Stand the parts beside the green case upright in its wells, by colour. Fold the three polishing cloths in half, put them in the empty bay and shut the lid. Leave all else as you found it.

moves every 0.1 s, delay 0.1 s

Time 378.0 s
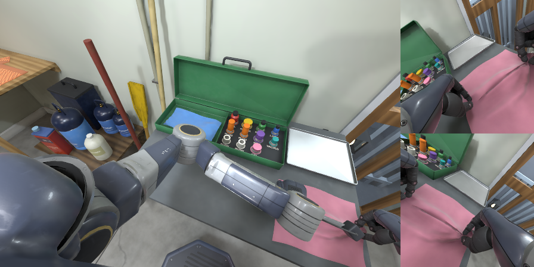C550 R616640271485599505530500595000t514537624i517552625m507544565r490542558l479541552e566635210 L573641288514599492454500411000t514460625i517447626m506457574r490460565l479461559e491596316 E522550

Rr500500501l500500501 Lt501492497i501508497m500499499r500499499l500499499
L499499499i501509497m500500498r500500498
L498498499t501501499i500499499r500500499
L498497500t501514501i499485501m500500501r500500501l500500501
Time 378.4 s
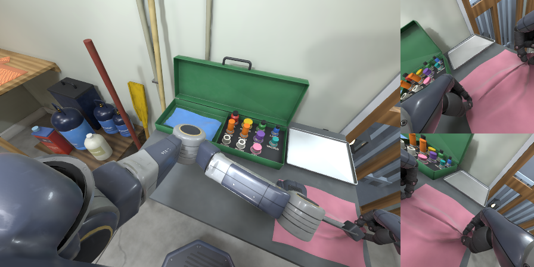C550 R616640271485599505530500595000t514537624i517552625m507544566r490542559l478541553e566635210 L573640288514599492454500411000t514460624i517449625m506457573r490460564l478460558e491596316 E522550

L498496500t501521501i499483500r500500502
L497495499t501518500i499480500
Rm500500501 L497496499
L498497499i499493500
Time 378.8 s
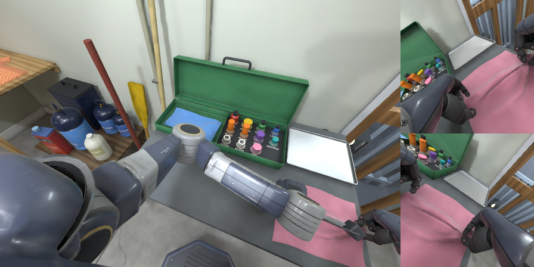C550 R616640271485599505530500595000t514537624i517552625m507544566r490542559l478541553e566635210 L572639288514599492454500411023t515479624i516428625m506456574r490460566l478460559e491595316 E522550

Lt500501500
hold
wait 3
L500502501t500505500i500495500
L500504502t500508500i500492500
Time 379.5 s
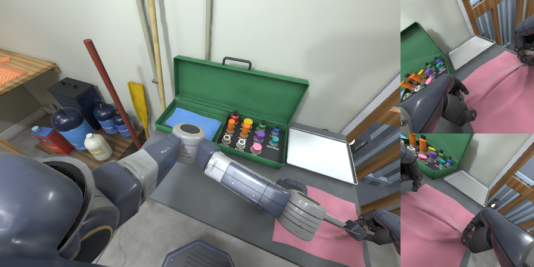C550 R616640271485599505530500595000t514537624i517552625m507544567r490542559l478541553e566635210 L572639288514599492454500411026t515481624i515425626m506456574r490460566l478460559e491595316 E522550

L500504502
L500504501
hold
L499500500
